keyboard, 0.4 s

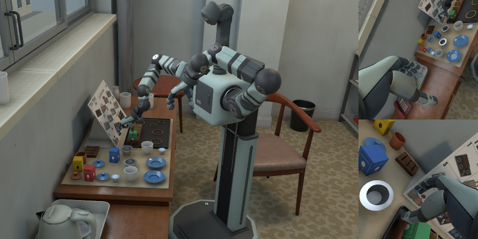R -257 949 1825, -1 100 -1, -100 -1 7, 57, tips 12 4 105, 20 74 106, 5 74 105, -8 34 55. L 36 570 1352, 17 98 -6, 92 -18 -35, 70, tips 13 2 105, 17 -81 105, 3 -81 105, -11 -81 102. Base. Camera 1678, 2 42 91, 100 -4 0

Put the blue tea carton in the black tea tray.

R> a30 f3 s69 i1 e7
